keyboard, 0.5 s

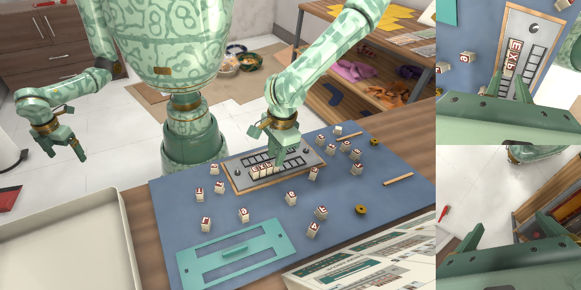R -535 583 594, 0 100 0, 98 0 -22, 110. L 131 507 481, 0 100 0, -36 0 93, 29. Base. Camera 585, -4 69 73, 100 5 0

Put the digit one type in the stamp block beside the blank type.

L> a85 r7 s32 q28 z5
